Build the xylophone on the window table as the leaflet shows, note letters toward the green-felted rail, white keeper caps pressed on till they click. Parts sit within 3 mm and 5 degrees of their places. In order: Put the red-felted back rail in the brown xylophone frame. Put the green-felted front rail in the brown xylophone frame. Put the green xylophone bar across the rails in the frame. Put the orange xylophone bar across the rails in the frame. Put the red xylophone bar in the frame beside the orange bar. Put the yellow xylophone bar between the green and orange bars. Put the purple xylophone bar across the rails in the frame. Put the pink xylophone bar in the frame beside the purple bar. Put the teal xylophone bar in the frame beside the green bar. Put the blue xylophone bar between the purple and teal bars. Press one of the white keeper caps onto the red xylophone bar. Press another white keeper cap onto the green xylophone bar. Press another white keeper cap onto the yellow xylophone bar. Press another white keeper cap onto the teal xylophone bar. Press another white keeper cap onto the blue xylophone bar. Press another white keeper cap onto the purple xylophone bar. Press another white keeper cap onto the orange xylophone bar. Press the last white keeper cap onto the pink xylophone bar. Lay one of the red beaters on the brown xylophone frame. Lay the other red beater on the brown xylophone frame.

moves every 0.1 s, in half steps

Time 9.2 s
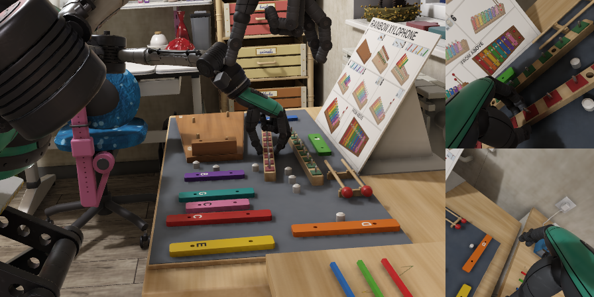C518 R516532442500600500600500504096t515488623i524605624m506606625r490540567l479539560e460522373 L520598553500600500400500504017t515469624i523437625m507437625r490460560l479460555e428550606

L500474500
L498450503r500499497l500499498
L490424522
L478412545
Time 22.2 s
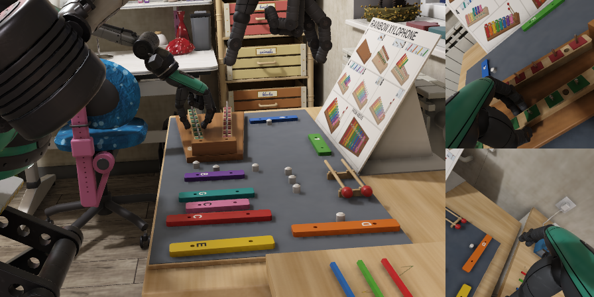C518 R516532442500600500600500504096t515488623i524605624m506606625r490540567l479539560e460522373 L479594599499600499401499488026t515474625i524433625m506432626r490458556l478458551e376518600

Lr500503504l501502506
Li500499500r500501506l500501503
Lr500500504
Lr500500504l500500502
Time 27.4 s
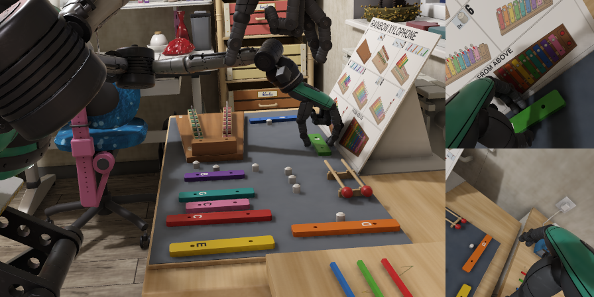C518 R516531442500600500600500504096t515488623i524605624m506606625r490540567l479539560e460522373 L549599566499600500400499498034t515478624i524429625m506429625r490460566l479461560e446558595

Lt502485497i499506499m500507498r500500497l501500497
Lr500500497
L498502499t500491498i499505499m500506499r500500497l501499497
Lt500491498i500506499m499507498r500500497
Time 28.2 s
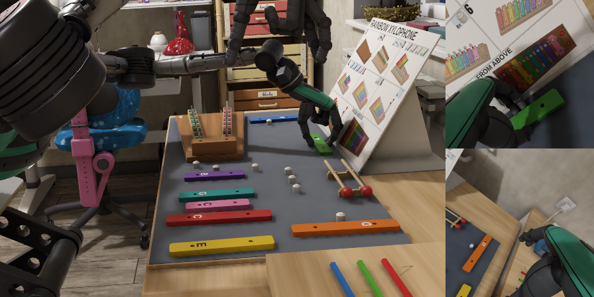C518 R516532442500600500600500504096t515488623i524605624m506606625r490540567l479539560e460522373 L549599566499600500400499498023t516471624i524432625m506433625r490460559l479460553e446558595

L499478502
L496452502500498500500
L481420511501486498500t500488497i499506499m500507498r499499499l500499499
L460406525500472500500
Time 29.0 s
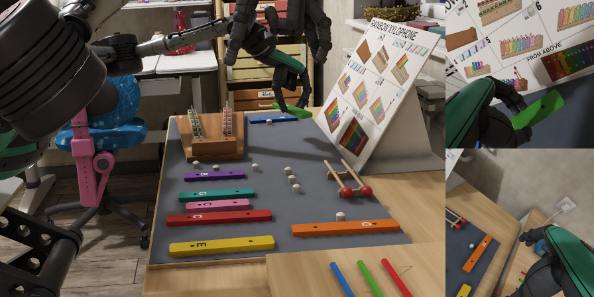C518 R516532442500600500600500504096t515488623i524605624m506606625r490540567l479539560e460522373 L533580576500600500409500458023t515472624i523433625m506433625r490457556l478458551e436550603

L407500559499432502500
L407500559501430503500
L405500560501430503500
L405500560501430503500
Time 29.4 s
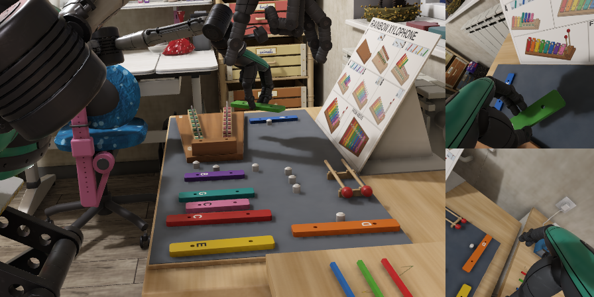C518 R516532442500600500600500504096t515488623i524605624m506606625r490540567l479539560e460522373 L516580586500600500435500424023t515472624i523433625m506433625r490457556l478458551e424545607

L406500561501430503500
L407500559499432502500
L410504559499434502500
L416510553501440503500
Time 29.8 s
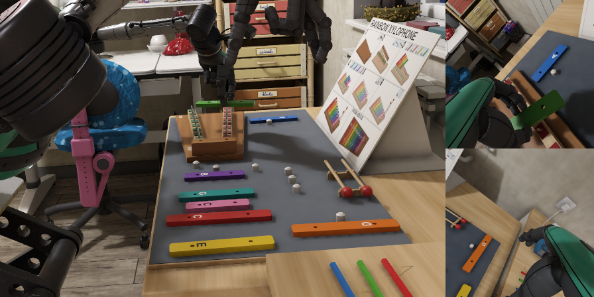C518 R516532442500600500600500504096t515488623i524605624m506606625r490540567l479539560e460522373 L496580600500600499482500402023t515472624i523433625m506433625r490457556l478458551e413538610

L444522535501460503500
L475530517501480503500
L492524505
hold
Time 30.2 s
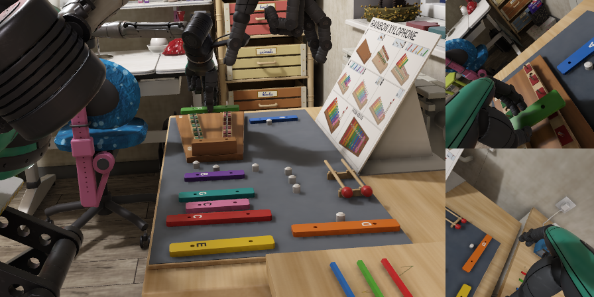C518 R516532442500600500600500504096t515488623i524605624m506606625r490540567l479539560e460522373 L488585604499600500501500400023t515472624i523433625m506433625r490457556l478458551e409536610

L500500500
hold
hold
L500500500498498499500t501487496i500505499
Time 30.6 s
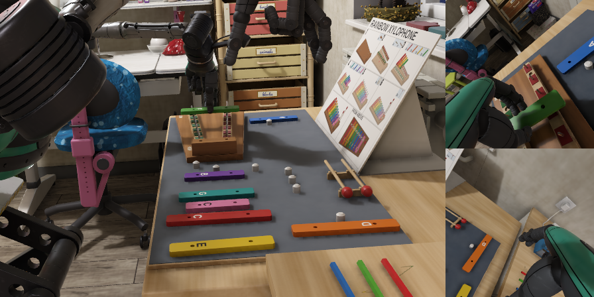C518 R516532442500600500600500504096t515488623i524605624m506606625r490540567l479539560e460522373 L488585604499600500501500400023t515472624i523433625m506433625r490457556l478458551e409536610

L501500498
L500504500499498497500
L500508500
L500510500
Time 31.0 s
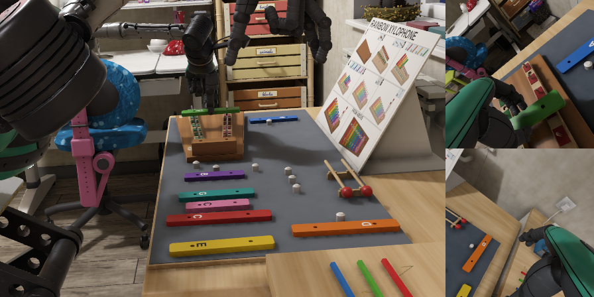C518 R516532442500600500600500504096t515488623i524605624m506606625r490540567l479539560e460522373 L488586604500600499502499400023t515471624i524433625m506433625r490457556l478458551e409536610

L500512500
L500512500
L500512500
L500510500
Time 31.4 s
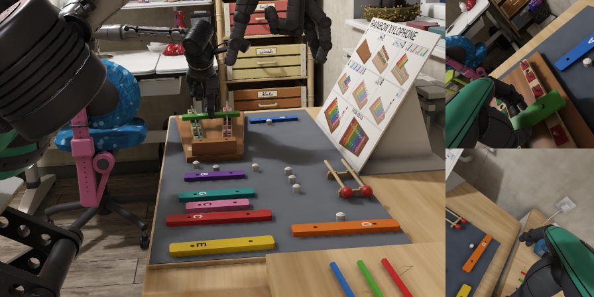C518 R516532442500600500600500504096t515488623i524605624m506606625r490540567l479539560e460522373 L489589604500600499502499400023t515471624i524433625m506433625r490457556l478458551e410536610

L498510499
hold
L500502500
hold
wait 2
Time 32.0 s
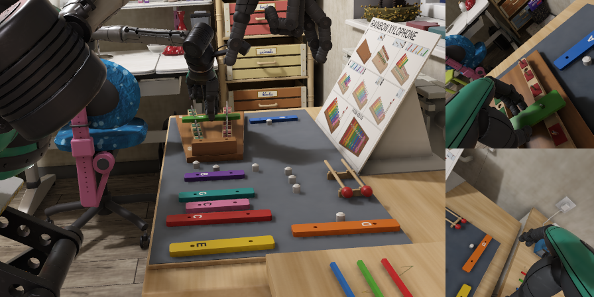C518 R516532442500600500600500504096t515488623i524605624m506606625r490540567l479539560e460522373 L489590604500600499502499400023t515471624i524433625m506433625r490457556l478458551e410536610

hold
hold
L497500501
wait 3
L500498500t501494499i500503500m500504499
Lt500501500i500501500m500501500
Li500499500m500499500
L500498500t500501500i500498500m500498500
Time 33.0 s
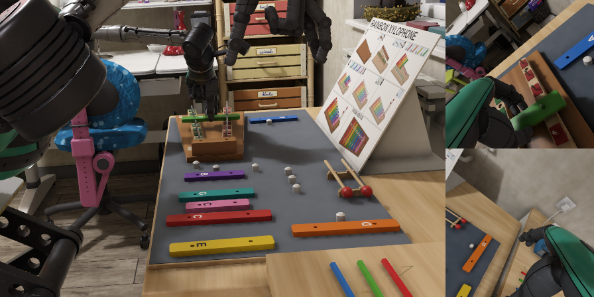C518 R516532442500600500600500504096t515488623i524605624m506606625r490540567l479539560e460522373 L488590604500600499502499400025t515473624i524433625m507433625r490457556l478458551e409536610

Lt500501500i500497500m500497500
Lt500502500i500497500m500497500
Li500498500
Lt500503500r500502503l500501501
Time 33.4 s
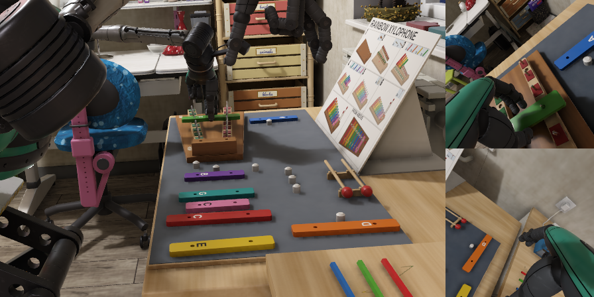C518 R516532442500600500600500504096t515488623i524605624m506606625r490540567l479539560e460522373 L488590604500600499502499400031t515475624i524429625m507429625r490457556l478458551e409536610

Lr500503504l501502505
Lt500502500m500499500r500500505l500501504
Lr500501503l500501502
Lt500501500r500500502l500500502
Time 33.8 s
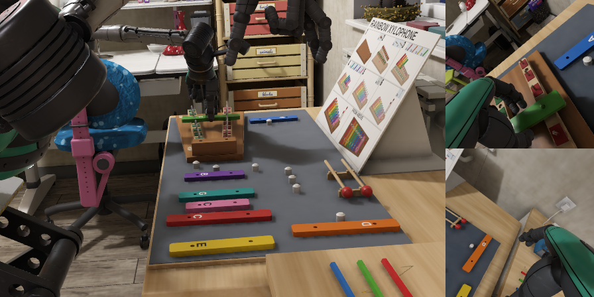C518 R516532442500600500600500504096t515488623i524605624m506606625r490540567l479539560e460522373 L488590604500600499502499400034t515477624i524429625m507428625r490459562l478460556e409536610

Lr500500502
Lr500500502
Lr500500502l500500502
L500486500t500501500i500499500r500500502
L500462500r500500502
L509448479500512500500l501500501
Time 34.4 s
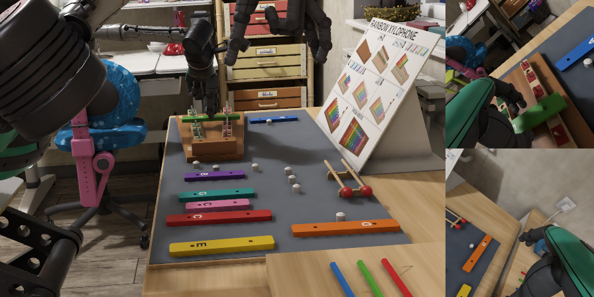C518 R516532442500600500600500504096t515488623i524605624m506606625r490540567l479539560e460522373 L488588604500600499502499400035t515478624i524428626m507428625r490459565l478460558e409536610

L521450442500536500500r500501501
L535468408500556500500
L543484392500566500500
L546496384500570500500e547528494
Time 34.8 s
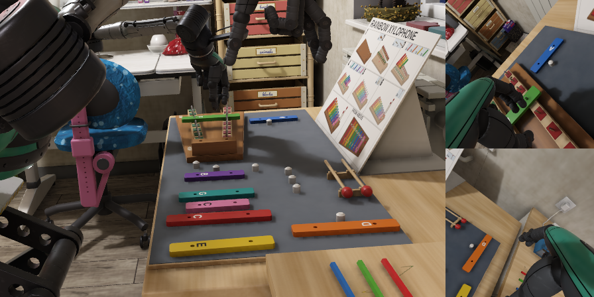C518 R516532442500600500600500503096t515488623i524605624m506606625r490540567l479539560e460522373 L495580589500600499469499405035t515478624i524428626m507428625r490460566l479460559e414540609

L547500383500572500500e550526492
L547498383500572500500
L545500382498570499500
L547498383498570499500
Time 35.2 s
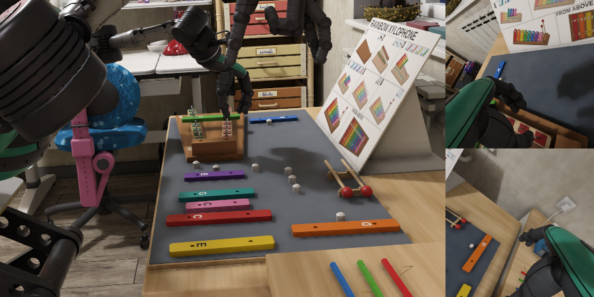C518 R516532442500600500600500504096t515488623i524605624m506606625r490540567l479539560e460522373 L504580565499600500427499431035t515478624i524428626m507428625r490460566l479460559e426546607

L544500383498572499500
L546500384498572499500
L546500384499570497500
L547500383499570497500e564522463
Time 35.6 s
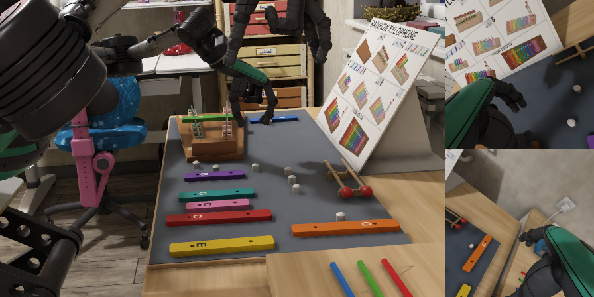C518 R516531442500600500600500504096t515488623i524605624m506606625r490540567l479539560e460522373 L513580541499600500403499475035t515478624i524428626m507428625r490460566l479460559e439553601

L547500383498572499500
L547500383498572499500
L546500384498572499500
L546500384498570499500
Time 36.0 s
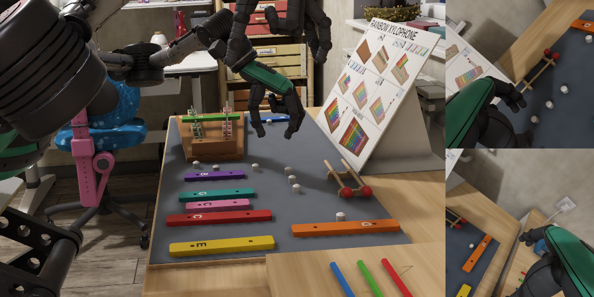C518 R516532442500600500600500504096t515488623i524605624m506606625r490540567l479539560e460522373 L523580518499600500403499525035t515478624i524428626m507428625r490460566l479460559e453556590

L547500383498570499500
L547500383498570499500
L547500383498572499500
L547500385498572499500
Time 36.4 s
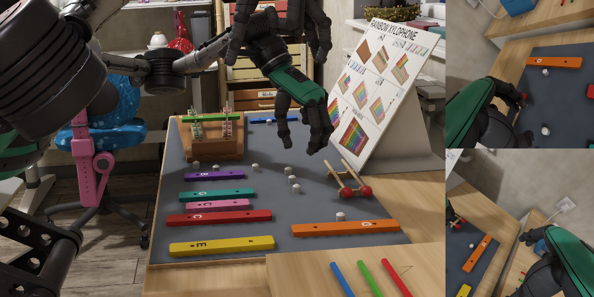C518 R516532442500600500600500503096t515488623i524605624m506606625r490540567l479539560e460522373 L532580494499600500427499568035t515478624i524428626m507428625r490460566l479460559e467558574

L546500384498570499500
L545502389498568499500
L542502394498564499500
L540508404498558499500
